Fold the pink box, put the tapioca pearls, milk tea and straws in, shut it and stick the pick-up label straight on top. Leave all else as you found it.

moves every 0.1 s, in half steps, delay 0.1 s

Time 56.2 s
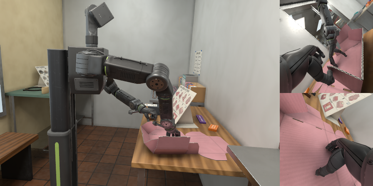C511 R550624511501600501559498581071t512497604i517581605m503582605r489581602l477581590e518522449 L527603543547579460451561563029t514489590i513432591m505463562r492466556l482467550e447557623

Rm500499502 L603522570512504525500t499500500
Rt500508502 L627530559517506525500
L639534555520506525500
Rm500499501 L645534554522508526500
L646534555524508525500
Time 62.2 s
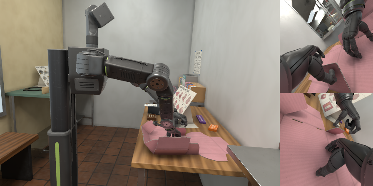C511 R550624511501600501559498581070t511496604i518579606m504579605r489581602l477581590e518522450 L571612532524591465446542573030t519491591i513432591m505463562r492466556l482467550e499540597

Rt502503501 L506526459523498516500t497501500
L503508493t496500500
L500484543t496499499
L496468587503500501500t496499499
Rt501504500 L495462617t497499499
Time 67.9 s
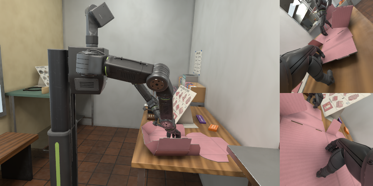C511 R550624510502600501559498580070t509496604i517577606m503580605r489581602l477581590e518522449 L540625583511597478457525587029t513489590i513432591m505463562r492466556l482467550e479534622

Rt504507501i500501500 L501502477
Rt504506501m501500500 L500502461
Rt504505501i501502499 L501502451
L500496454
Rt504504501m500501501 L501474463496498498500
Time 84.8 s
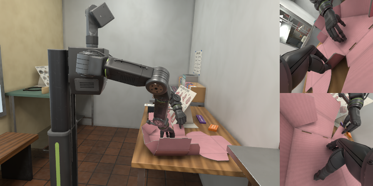C511 R542625518503600503559496581081t513488602i518589604m504590605r489590602l476588586e518526449 L571613547522596484499516599000t513468604i514458605m505462553r492465547l482465543e504532592

Rm499496501 L457474490505498494500
L449478489505498494500
L443480488505500494500
Rt500506501 L441486487505500494500
L441494487505500494500
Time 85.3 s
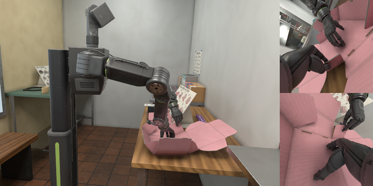C511 R542625518502600503559496581081t513488602i518589604m503589605r489590602l476588586e518525449 L563609546528595488498513599000t511467604i514458605m505462553r492465547l482465543e502522601

L442502486505500497500
Rm499496502 L442508486505500497500
L445514487505500497500
L448520487505500497500
L453524488504500495500
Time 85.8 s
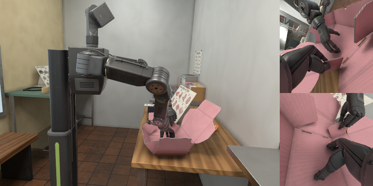C511 R542625518502600503559497581081t512488602i518589604m503590605r489590602l476588586e518525450 L554609543532595492498509600000t510467603i514458605m505462553r492465547l482465543e499520605

L459526489505500497500
L467524491505500497500
L476522492
Rm500496502 L484516494
Lt507475487r499499499
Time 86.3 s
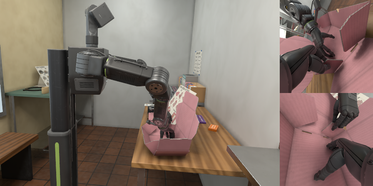C511 R542625518502600503559496581081t512488602i518589604m503590605r489590602l476588586e518525450 L547613542535594495497507600000t510467603i514458605m505462553r492465547l482465543e499521606

Rt501506501m500495502
hold
hold
Rt501505501
hold
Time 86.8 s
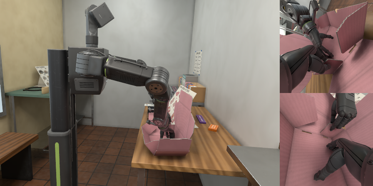C511 R542625518503600503559496581081t512488602i518589604m503590605r489590602l476588586e518526450 L547613542535594495498506600000t511467603i514458605m505462553r491464547l482465543e499521606

Rm500495502
hold
hold
hold
hold
hold
hold
Lt508475487
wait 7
Rt501506501
Rm500495503
hold
hold
hold
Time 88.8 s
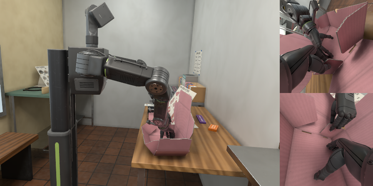C511 R542624518503600503559496581081t513489602i518589604m503589606r489590602l476588586e518526449 L547613542535594495498506600000t512467603i514458605m505462553r491464547l482465543e499521606

Rm500496501
Rt501504501
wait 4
Rm500497501
hold
hold
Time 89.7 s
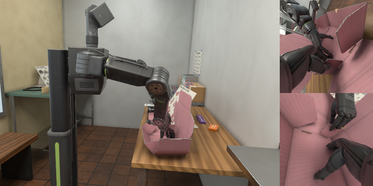C511 R542624518502600503559496581081t513489602i518589604m503589605r489590602l476588586e518525450 L547613542535594495498506600000t512467603i514458605m505462553r491464547l482465543e499521606

hold
hold
Rm500497501
hold
Lt508475487
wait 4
R493472493t501507502i500499500m500496501r500499500e501482480
R488428489t500513503i500494501m500492501r500494500l500496503e502450460
R478390489503500498500i500488501m500487500r500488500l500492505e497438432
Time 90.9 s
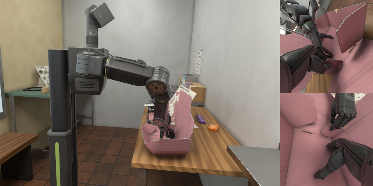C511 R542622517502600502559497581078t513495604i518587605m503586606r489588602l476587586e518523448 L547613542534594495498507600000t513467603i514458605m505462553r491464547l482465543e499521606

R460376491507502493500t500507501i500487501m500489500r500489500
R427398499517502486500t500503500i500495500m500496500r500496500l501493503
R399428508524506479500t500502500i500496500m500496500r500496500l500496502
R378452516531508471500t500502500m500498500e458592417
R367466521536510468500t500514500i499492500m500495499e451618439
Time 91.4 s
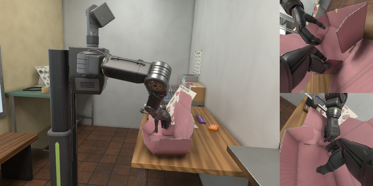C511 R529604518511599511560484578059t513503605i518575605m503575605r489576602l477576591e514523432 L547613542535594495498506600000t513467604i514458605m505462553r491464547l482465543e499521606

R363484523540512466500t500499500i500499500m500499500e445634462
R364502525539516469500t500507500i500496500m500498500r500499500e439644486
R368530522536520471500t500494499i500503500m500502500e421662501
R372556522534524475500m500501500e390678505
R375580519530528477500e356684509
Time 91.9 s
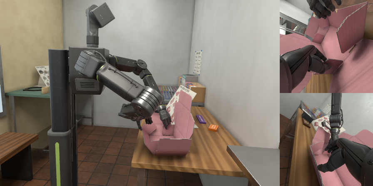C511 R505606523533589530561455565054t513506605i518573606m503574605r489575602l476576591e502551428 L547613542535594495498506600000t513467604i514458605m505462553r491464547l482465543e499521606

R385592515526530482500e335668510
R425572510518522488500e362618504
R473542506
R514516503
R537504501 L499504498500500500500
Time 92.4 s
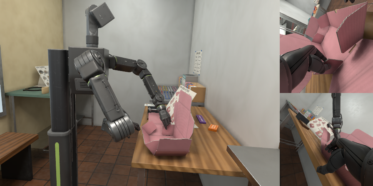C511 R493617525545582535564443551057t513504604i517574606m503574605r489575602l476576591e480572429 L547613542535594495498506600000t513467604i514458605m505462553r491464547l482465543e499521606

R544500501 L496504498503498493500
R547496502502500499500 L493506497504498485500
R550496502l500499500 L493506497506498474500
R551498504 L493508497507498468500
R553500503e527484504 L493506497510496464500
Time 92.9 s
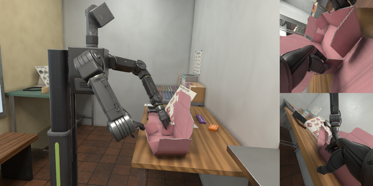C511 R502616526546581536564442550057t513504604i517574606m503574605r490575602l478582589e483570428 L546614541545589498497504600000t513467604i514458605m505462553r491464547l482465543e497523608

R550502502l499492503e527484504 L494506499510494464500
R538504503l499489504 L496504498508496473500
Rl499489504 Lt508475487
Rl499487505
Rl500487505
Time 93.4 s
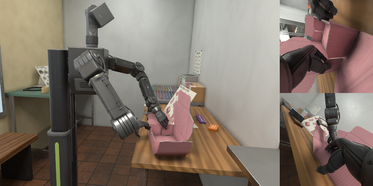C511 R508615526547581536563441550057t513504604i517574606m503574605r490574602l476583588e486568428 L546614541559581503495500600000t513468604i514458605m505462553r491464547l482465543e495526610

Rl500486505
Rr500502499l500486505
L500504500501500497500
R500508500499500506500r499503500l499485505 L497504499503498486500
R500504500r499503500l499484505 L497506499506496474500
R500500500l499483505 L496506498507492464500
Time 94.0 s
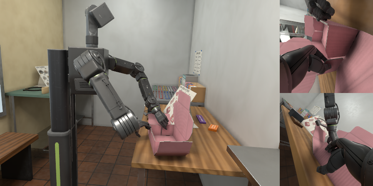C511 R508615526547581535563441551057t513504604i517574606m503574605r490574602l476580590e486568428 L546614541563577504494499600000t513468604i514459605m505462553r491464547l482465543e494528611

R500500500l500483504 L496508498510492457500
R500500500r500500501l499487503 L496508498507492454500
L496508498509492453500e476556500
Rl499489502 L497508499509492453500e478556493
R498504497l499489502 L497508499508492456500e485552486
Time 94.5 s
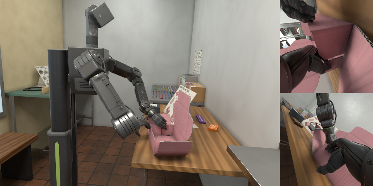C511 R508614527546581535563442551057t513504604i517574606m503574605r489574603l475575592e487568428 L546614541582556511489496599000t513468604i514459605m505462553r491464547l482465543e489538612

R488502493r500501499 L499506498506494467500e488540489
R477500484l499489502 L499504498t509473487i506525485
R470496460l499489502 L499502498502498489500
R468492432e480478439
R483478410502500503500l501501500e483458418 Lt508472486
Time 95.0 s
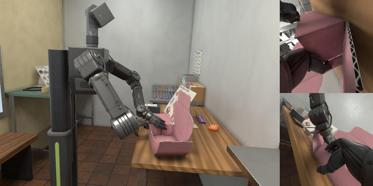C511 R505613522545582535564443551057t513504604i517574606m503574605r489575602l475565594e484567424 L546614541589544515486496599000t514469604i515460604m505462553r491464547l482465543e487542611

R505466400503500505500r500499500l502508498e486440405
R540450403504502507500l501509498e496422406
R571436413507502510500l501507498
R592426423506504513500l501503499
R603420427507502514500l501502500
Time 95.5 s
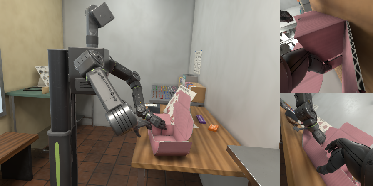C511 R512604504542583537567444549057t513504604i517574606m503574605r489575602l477575592e484553407 L546614541589544515486495599000t514469604i515460604m505462553r491464547l482465543e487542611

R607416430507504514500l500501500
R609416429509502513500l499501500e498400443
R607416430509502513500
R605420426509502513500
R593432420507498510500
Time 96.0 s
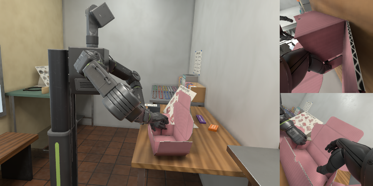C511 R533589491534585541573449545057t513504604i517574606m503574605r489574602l477576591e483534396 L546614541589544515486495599000t514469604i514460604m505462553r491464547l482465543e487542611

R579446413506492505500
R559464402504486499500
R540482398502480496500
R519500403498478494500
R505514415494478492500 Lt507471485i505523486
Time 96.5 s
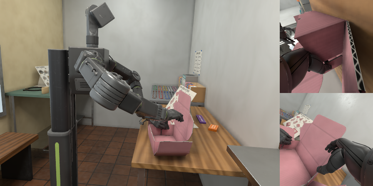C511 R544582474530583547569448550057t513504604i517574606m503574605r489574602l476576591e473528388 L546614541589544515486495599000t514469604i515460604m505462553r491464547l482465543e487542611

R496522423494480492500
R491522426494480492500
R488526414495478489500
R483534393494470485500
R479540374495464479500
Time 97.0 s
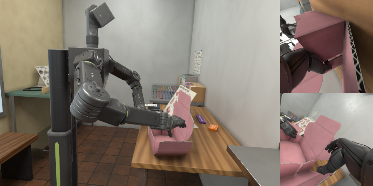C511 R543587458527584548557446562057t513504604i517574606m503574605r489574602l476576591e459538387 L546614541589544515486495599000t513469604i515460604m505462553r491464547l482465543e487542611

R479542362497460478500
R481534383496466481500
R485522425
R492510464498488494500
hold
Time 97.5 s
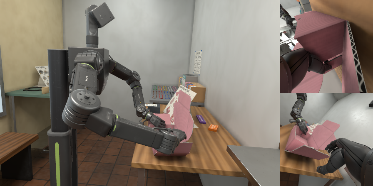C511 R539593438526582551538442573057t513504604i517574606m503574605r489574602l476576591e455542387 L546614541589544515486495599000t513469604i515460604m505462553r491464547l482465543e487542611

hold
hold
R499504503
R499530506
R500558510
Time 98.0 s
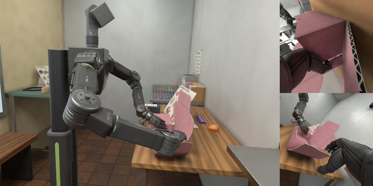C511 R540594438526582551537443573057t513504604i517574606m503574605r489574602l476576591e455543388 L546614541589544515486495599000t513469604i515460604m505462553r491464547l482465543e487542611

R499566523500496500500
R500552539500492500500
R499522559500484500500
R499498573500480500500
R501480579500476500500
